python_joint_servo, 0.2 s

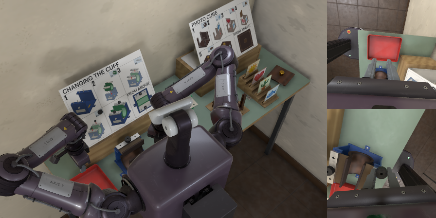R joints 111 42 -126 129 -63 -2 -129, 347 -162 180, 0 0 -100, -86 -52 0, 28. L joints 132 44 -130 125 -67 19 78, 398 192 285, 0 0 -100, 100 5 0, 26. Torso joints 822. Base. Camera -400 411 1572, 50 -39 -77, -59 -80 2
right.servo_j([1.931, 0.729, -2.208, 2.253, -1.103, -0.028, -2.254])
right.gripper.move(0.028)
left.servo_j([2.310, 0.768, -2.263, 2.187, -1.166, 0.331, 1.356])
left.gripper.move(0.026)
torso.move(0.822)
base.move(0.000, 0.000, 0.000)

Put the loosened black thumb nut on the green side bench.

right.servo_j([1.912, 0.927, -2.211, 2.280, -1.172, -0.082, -1.994])
right.gripper.move(0.020)
left.servo_j([2.309, 0.769, -2.265, 2.187, -1.166, 0.329, 1.355])
